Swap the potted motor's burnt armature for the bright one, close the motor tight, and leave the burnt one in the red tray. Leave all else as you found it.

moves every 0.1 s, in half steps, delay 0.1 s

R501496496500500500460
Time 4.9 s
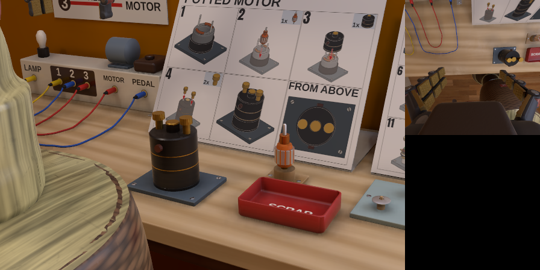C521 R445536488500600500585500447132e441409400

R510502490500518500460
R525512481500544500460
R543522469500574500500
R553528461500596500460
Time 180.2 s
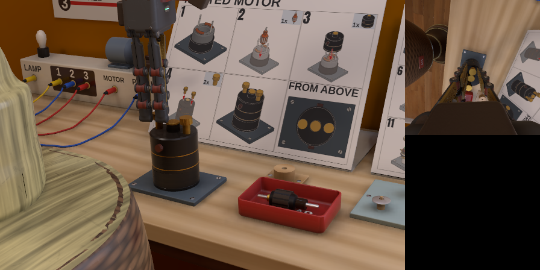C521 R479568465500600500530500595025e454417405

hold
R501496496
hold
hold
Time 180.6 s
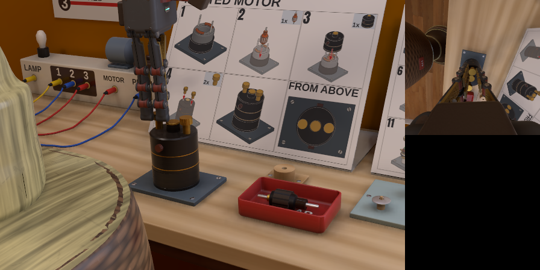C521 R479569465500600500531500595018e454417405

hold
R501496496500546500500
R501496496500592500500
R501496496501618498500
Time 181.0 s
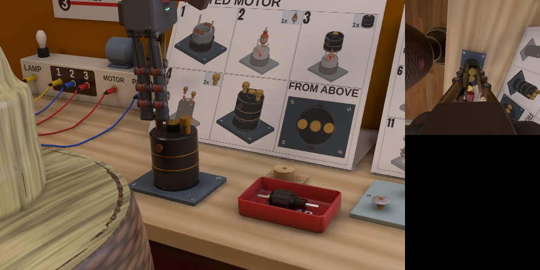C521 R479569465500600500549500587017e454417405

R501496496501620498500
R499496497500620500500
R499496497500620500500
R499496497500620500500
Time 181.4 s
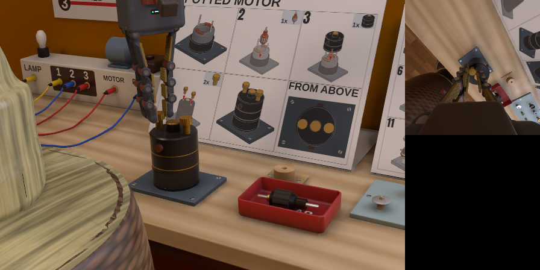C521 R479569465500600500597500523017e454417405

R499496497500620500500
R499496497500620500500
R499496497500620500500
R499496497498620499500
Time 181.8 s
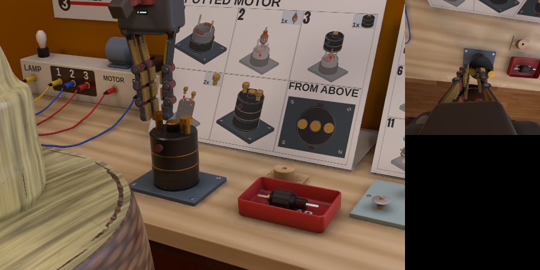C521 R479569465500600500582500443017e454417405

R499496497498620499500
R501496498500620500500
R501496498500614500500
R499496497500500500500
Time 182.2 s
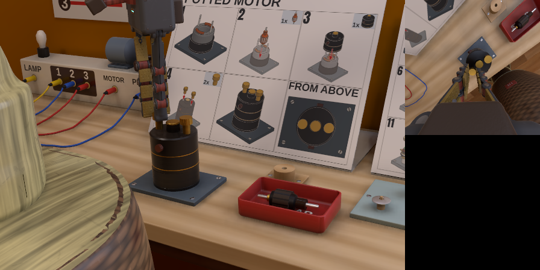C521 R479569465500600500513500401017e454417405

hold
hold
hold
hold
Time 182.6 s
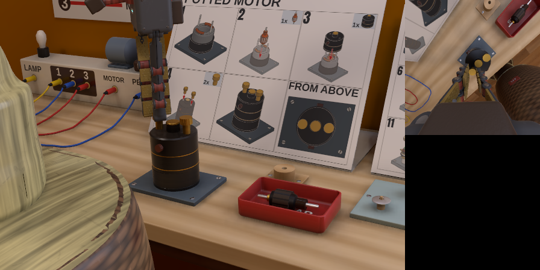C521 R479569465500600500523500403017e454417405

R499496497502502501500
R501496498502516501500
R502496497502532501500
R501496498500544500500
R501496498500546500500
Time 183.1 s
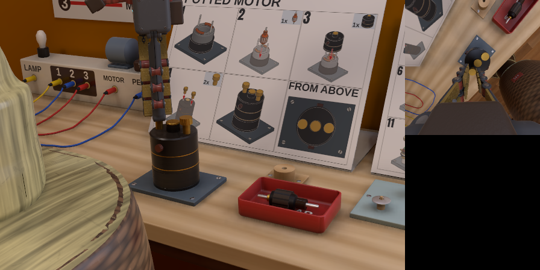C521 R479569465500600500506500400017e454417405

R499496497500546500500
R499496497500542500500
R501496498500528500500
hold
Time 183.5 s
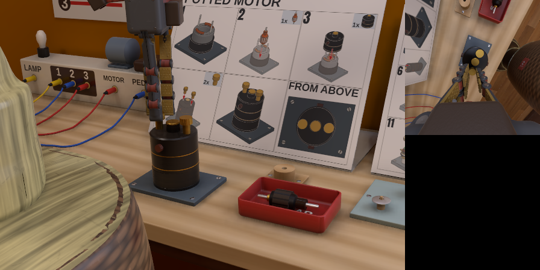C521 R479569465500600500481500402017e454417405

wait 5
R502494497
hold
hold
R502494497501502498512
hold
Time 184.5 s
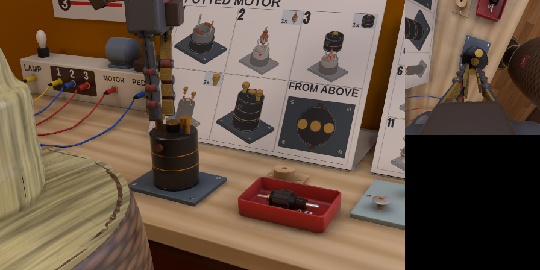C521 R479569465500600500479500402017e454417405

hold
hold
hold
R499498497
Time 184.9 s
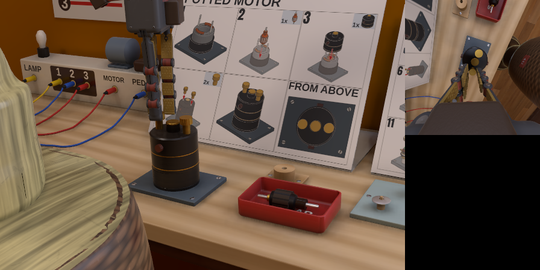C521 R480568465500600500478500402025e454417405

hold
hold
hold
hold
hold
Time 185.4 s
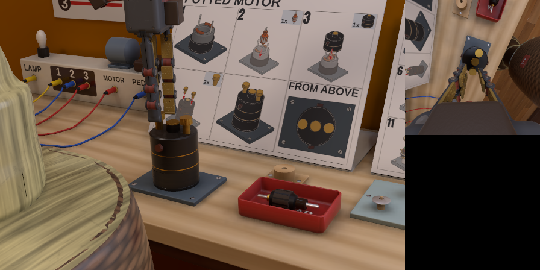C521 R479568465500600500478500402029e454417405

hold
R501498496
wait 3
R499474497502496501540
R499450497502484501540
R501426498500444500540
R501418496500404500540
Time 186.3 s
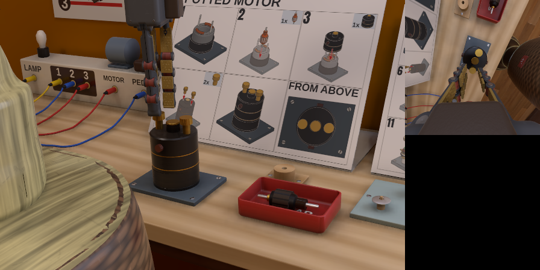C521 R479564465500600501482501402029e453415401

R501412498500380500540
R501414498499376502540
R503422499497388501540
R503436499498408499540
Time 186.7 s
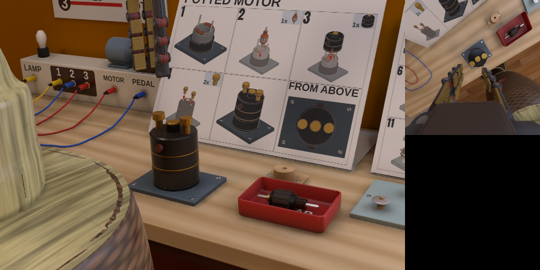C521 R479546465500600501562501421059e447409389

R501460498500444500536
hold
hold
hold
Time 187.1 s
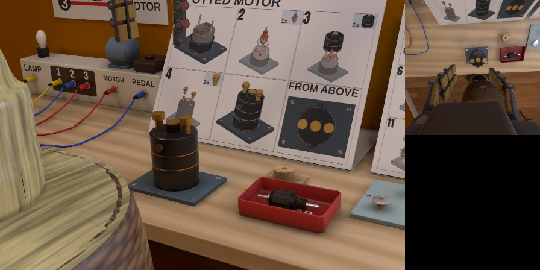C521 R479539465500600501584500446095e446409386

R501498496500500500500
R501496496
hold
hold
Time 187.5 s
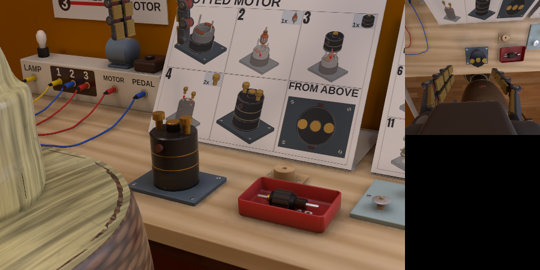C521 R479539465500600501584500446100e446409386

hold
hold
hold
hold
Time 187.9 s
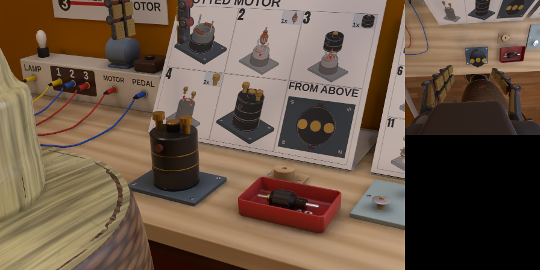C521 R479539465500600500584500446100e446409386

hold
hold
hold
hold
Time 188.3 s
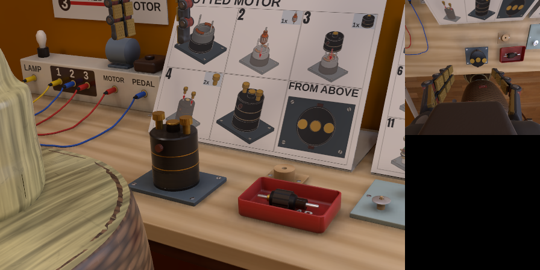C521 R479539465500600501584500446100e446409386

done
